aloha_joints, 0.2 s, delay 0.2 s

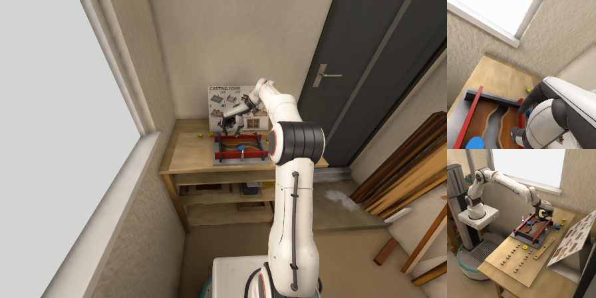R joints 5 34 65 13 89 -109, 725 82 112, 0 3 -100, 35 94 3, 18, tips 22 39 176, 22 94 177, 9 62 103, -14 57 92, -30 56 83. Torso joints 406. Camera 27 153 601, 76 -3 -65, -4 -100 0
[0.093, 0.586, 1.127, 0.224, 1.553, -1.899, 0.13, 0.022, 0.039, 0.176, 0.022, 0.094, 0.177, 0.009, 0.062, 0.103, -0.014, 0.057, 0.092, -0.030, 0.056, 0.083, 0.406]

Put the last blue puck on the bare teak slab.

[0.023, 0.801, 0.800, 0.250, 1.492, -1.677, 0.16, 0.021, 0.036, 0.177, 0.021, 0.097, 0.178, 0.009, 0.062, 0.105, -0.014, 0.057, 0.094, -0.030, 0.056, 0.085, 0.406]
